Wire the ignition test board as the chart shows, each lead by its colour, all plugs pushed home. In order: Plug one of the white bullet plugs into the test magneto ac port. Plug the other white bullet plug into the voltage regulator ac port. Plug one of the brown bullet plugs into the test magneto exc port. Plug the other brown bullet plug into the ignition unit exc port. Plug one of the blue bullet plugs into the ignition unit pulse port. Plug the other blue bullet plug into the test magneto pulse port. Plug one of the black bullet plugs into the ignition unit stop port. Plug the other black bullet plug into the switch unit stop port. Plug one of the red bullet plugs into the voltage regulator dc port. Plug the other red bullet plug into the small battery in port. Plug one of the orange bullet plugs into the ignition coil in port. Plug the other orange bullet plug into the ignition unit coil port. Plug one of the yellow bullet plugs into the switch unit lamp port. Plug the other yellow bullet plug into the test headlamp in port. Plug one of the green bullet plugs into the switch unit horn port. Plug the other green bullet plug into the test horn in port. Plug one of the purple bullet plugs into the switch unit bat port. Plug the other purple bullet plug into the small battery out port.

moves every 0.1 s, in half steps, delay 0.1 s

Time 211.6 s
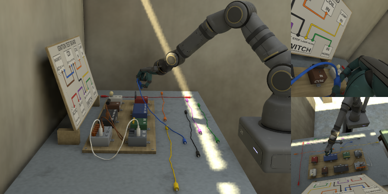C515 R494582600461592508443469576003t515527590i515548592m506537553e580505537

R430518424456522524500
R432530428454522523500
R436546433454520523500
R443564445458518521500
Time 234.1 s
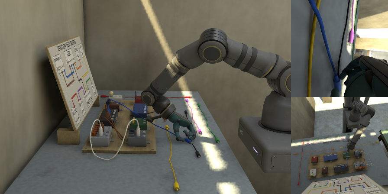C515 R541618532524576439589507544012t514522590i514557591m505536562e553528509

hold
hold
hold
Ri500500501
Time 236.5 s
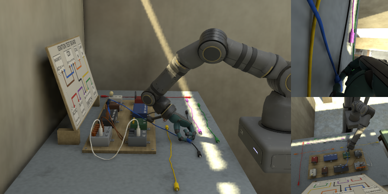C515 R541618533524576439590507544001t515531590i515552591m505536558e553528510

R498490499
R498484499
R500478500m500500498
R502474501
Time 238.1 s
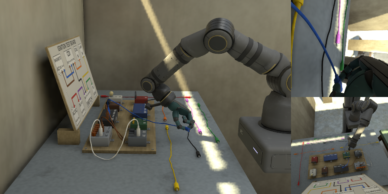C515 R539605533522579442587511548001t515531590i515552591m505537553e557520508

R470424502518474542500
R465430504518472542500
R459436505518470542500
R452442508518470542500
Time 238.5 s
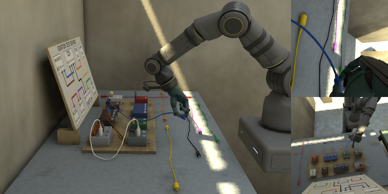C515 R534594533511587452576523561001t515531590i515552591m505537553e567508503

R448446507518472542500
R442454508518472542500
R438460508518472542500
R434468510520472543500
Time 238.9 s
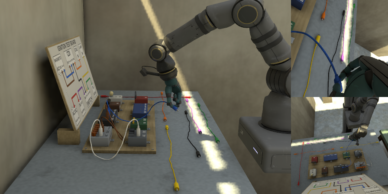C515 R526586535498592462560532574001t515531590i515552591m505537553e576500501

R431474511520472543500
R429482512520472543500
R429488512520472543500
R429492512520472543500
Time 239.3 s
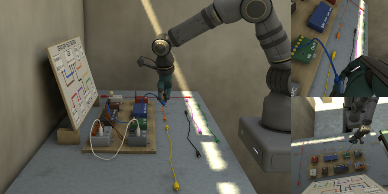C515 R516583536484594469543535583001t515531590i515552591m505537553e581497500

R429496512517472544500
R428498513517472544500
R428502513517472544500
R428504513520472543500
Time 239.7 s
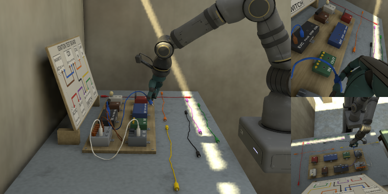C515 R505582538467591474522534591001t515531590i515552591m505537553e582496500

R428506513520472543500
R428508513520472543500
R428512513519472545500
R429516514519472545500
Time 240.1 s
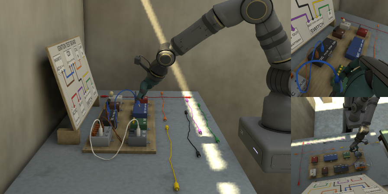C515 R492583540449583477498526597001t515531590i515552591m505537553e580498499

R432522514519472545500
R435532513520472543500
R440544512518472542500
R447560509518476540500
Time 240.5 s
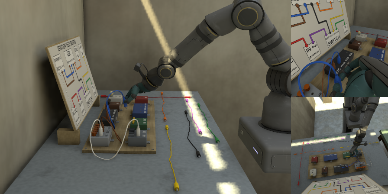C515 R481586542435572476479514597001t515531590i515552591m505537553e574502498

R454570506514478535500
R466566502
R475552498506492513500
R487532499
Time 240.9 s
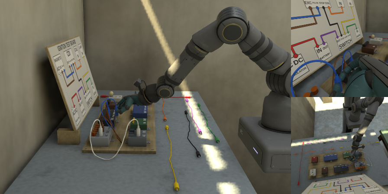C515 R473595543426562473467503594001t515531590i515552591m505537553e564512498

hold
R497506501
hold
hold
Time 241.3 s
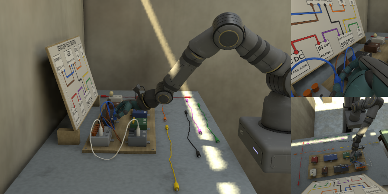C515 R472598542426561473467501594001t515531590i515552591m505537553e561516497

R480500490497500501500
R461502480
R444506472
R443510471
R457516478
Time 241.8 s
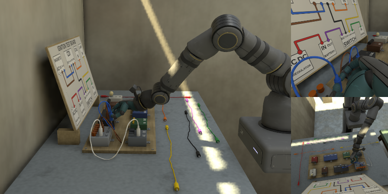C515 R468598540425561472467502594001t515531590i515552591m505537553e560518497

R474518486
R487516494
R496514500
hold
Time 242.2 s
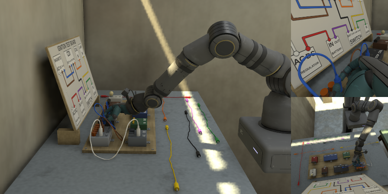C515 R462601537426561472467502594001t515531590i515552591m505537553e558522495

R500508500
hold
R500504500
hold
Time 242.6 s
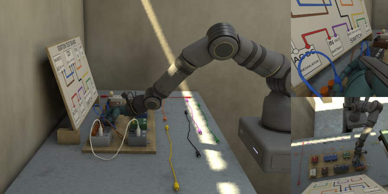C515 R462602537425561472467502594001t516531590i515552591m505537553e557524495

hold
Rt502518488i504482490
Rt502519487i504482489
R500504500i504481489
R500506500i504481488
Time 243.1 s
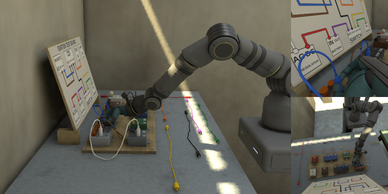C515 R462602537425561472467502594001t515531590i515552591m505537553e557524495

R500508500
R500510500
R500510500
R500512500
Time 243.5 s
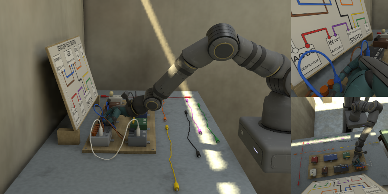C515 R462603537425560472467502594001t516531590i515552591m505537553e557524495

hold
hold
hold
R500504500t501518488i503483489
R499502502t500509494i501490495m500500504
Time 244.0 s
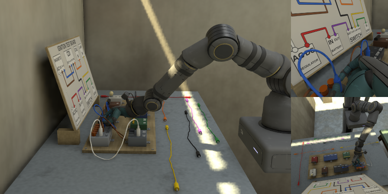C515 R462603537425560472467502594001t516531590i516552591m505537553e557524495

R499500502499500502500t499498499i500499499m500498506
R499498502500500500500t498494500i499503500m500499507
R499494502504496490500t498493501i499504501m500500505
R499492502511490479500i499504501m500501503
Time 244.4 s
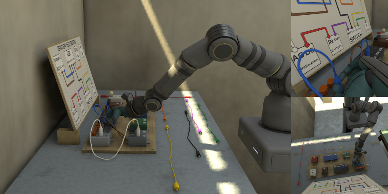C515 R462603537425560472467502594003t515528590i515552591m505536559e557524495

R498488503518486469500t500498500i500501500
R498490503521484463500m500500501
R498488503520484461500i500499500m500500501
R499488502520484461500
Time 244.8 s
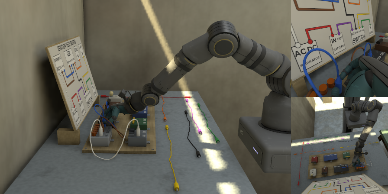C515 R462602537435571473461500592010t514524591i515555591m505536562e558522497

R498486503520482461500
R498486503522482462500
R498486503522482462500
R498486503522484462500
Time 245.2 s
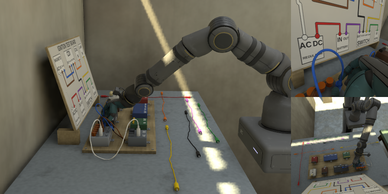C515 R463601538453585476453499588009t514524590i515555592m505536562e559519503

R496486502520484461500
R498486503519484462500
R499490502514488471500
hold
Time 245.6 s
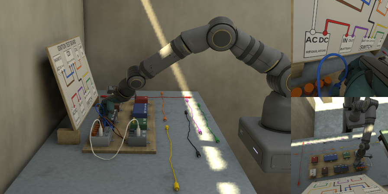C515 R463600538473595484446499584009t514524590i515555592m505536562e558519507

hold
hold
hold
hold
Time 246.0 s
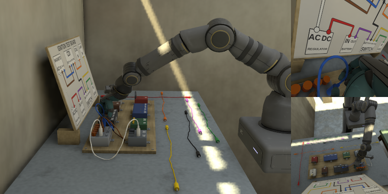C515 R463599539481597486443501582009t514524590i515555592m505536562e558520508

Rt500505500i500495500
R501498503
Ri500495500
Ri500495500
R502500501i500495500
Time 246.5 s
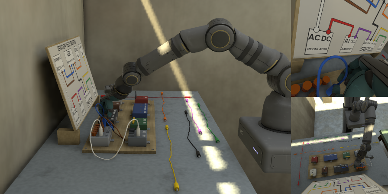C515 R463599539481597486443501582002t514528590i515550592m505536562e558520508

Rt500501500i501495500
R501502498t500503500i501495499
R499502497t500504500
R499504497t501504498i501495497
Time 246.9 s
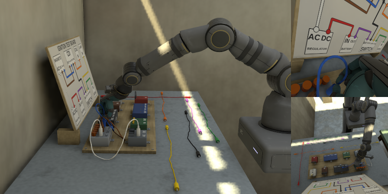C515 R463599539481597486443501582000t514530591i516545592m505536562e558519508

R498506499t502514492i503486491m500500498
R498510499t504521485i505480483m500500497
R500512500t504524483i505478481
R500514500m500500497
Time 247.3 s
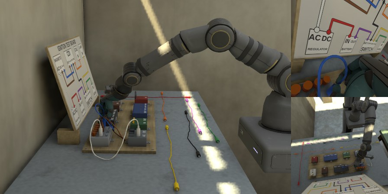C515 R463599538481597486443500582000t515530591i516545592m505537560e558520508

R500518500
R500520500m500500497
R500522500
R500524500
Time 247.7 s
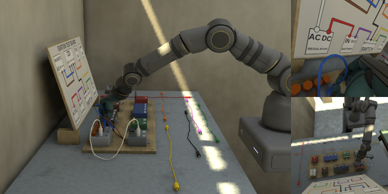C515 R463600539481597486443500582000t515530591i516545592m505537557e557520508

R501524498m500500498
R500518500
hold
Rm500501498
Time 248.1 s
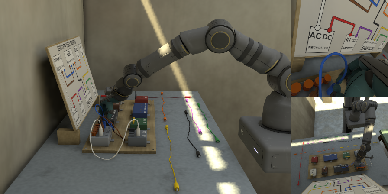C515 R463601538480597486443500582000t515530591i516545592m505537555e557521508

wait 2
R500514500500500500500t504522485i505480483
R500508500t501511494i502491492m500499504
R499504502t500498499i499506498m500500505
R499498502t500492500i499512500m500499507
R505492508t499490501i498513501m500500503
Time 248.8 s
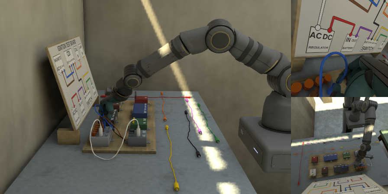C515 R463601538480597486443500582000t515531590i516546591m505537556e557520508

R512482510499500502500t500491501i499508501m500500502
R527470513t500497500m500500503
R537454512497502501500i500499500
R544438505492512495500t500501500i500499500
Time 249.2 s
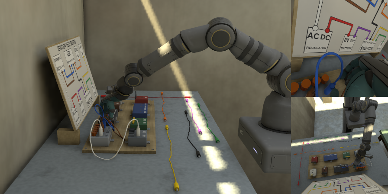C515 R464599539480597486443500582014t514521591i514558591m505537561e558518508

R545426496483524489500
R549430486476536485500
R553442479473540483500
R559458474474542481500
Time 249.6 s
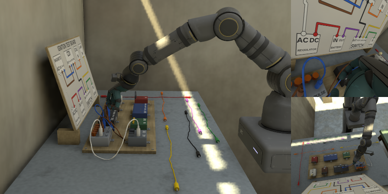C515 R471589539482597482451507587012t514522590i514557592m505536562e564510508

R564470470472544480500
R569478470473544478500
R571484470473544478500e525476502
R571488470475544479500e524478503
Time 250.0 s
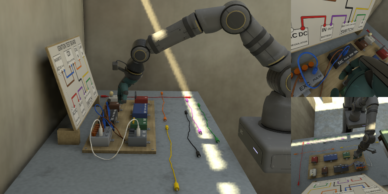C515 R481584535486595472473523593012t514522591i514557592m505536562e569506508

R570492468476544478500
R570496468476544478500
R571498467477544476500
R571498467477544476500
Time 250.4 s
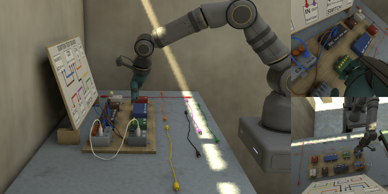C515 R492582530488592463498537593012t514522591i514557592m505536562e572502508

R573500468478544474500
R571500470478542474500
R571502470477542473500
R570500468478542472500
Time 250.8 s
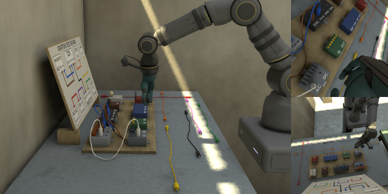C515 R502582525490589455524546585012t514522591i514557592m505536562e575500508

R570500468478544472500
R571502467480542471500
R573502468480542471500
R573504468482540469500
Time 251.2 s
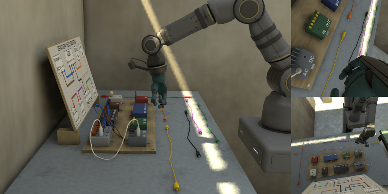C515 R513582519491584447549550572012t514522591i514557592m505536562e578499508

R571506470480540468500
R570510468481540467500
R570514468481540467500
R567520469482538465500
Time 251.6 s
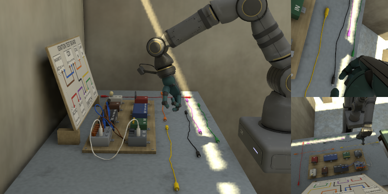C515 R524583514492580441570547554012t514522591i514557592m505536562e580497509

R566526471482538465500
R562534473480536464500
R559542474481536462500
R550554477481536462500
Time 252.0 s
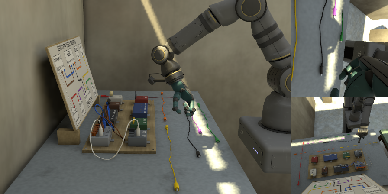C515 R534586509494576435587536534012t514522591i514557592m505536562e579498509

R541562481482534460500
R530570486481534459500
R524574489482532460500
R521580492483528463500
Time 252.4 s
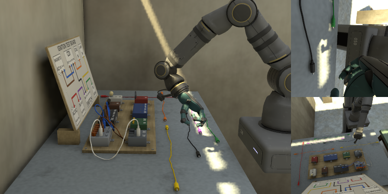C515 R542595506496570429597520514012t514522591i514557592m505536562e573502511

R519584493484524469500
R515572495488516478500
R509556496
R504534498
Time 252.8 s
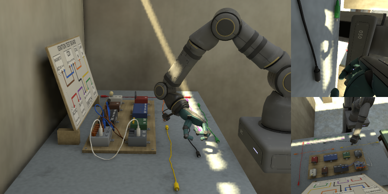C515 R544605504498565424600504501012t514522591i514557592m505536562e563513515

hold
hold
hold
hold
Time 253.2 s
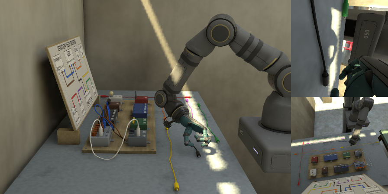C515 R545611504498563423600500498012t514522591i514557592m505536562e560516515

R502508501501498498500
R503518499
R506528499501496498500
R504530498
R503528499
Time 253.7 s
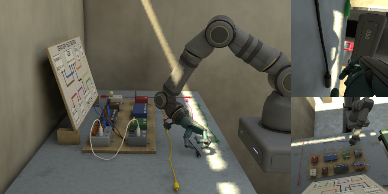C515 R545613504499564423600500499012t514522591i514557592m505536562e559518515

R500524500
R499518502
R499512502
hold
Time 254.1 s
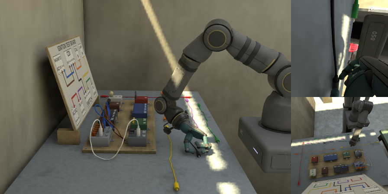C515 R546617504500564423600500500012t514522591i514557592m505536562e558521515

hold
hold
hold
R500500500500498500500t500504500i500495500
hold
